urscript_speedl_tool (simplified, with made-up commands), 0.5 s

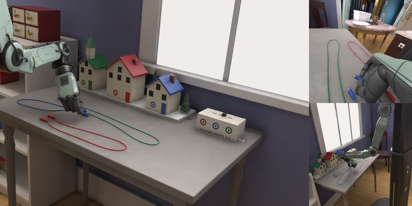R -246 534 1343, 36 92 14, 11 11 -99, 0, tips 22 43 128, 24 69 130, 8 54 77, -13 51 69. Base. Camera 1347, 3 33 94, 100 -9 0

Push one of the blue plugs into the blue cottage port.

speedl(in_tool([0.161, 0.053, 0.052, 0.21, -0.09, -0.56]), a=5)
rq_move(255)
set_thumb([0.001, 0.008, -0.004])
set_index([0.001, -0.008, -0.003])
set_middle([0.000, 0.001, -0.002])
set_ring([-0.002, 0.000, -0.002])
set_base([0.000, 0.000, 0.000])
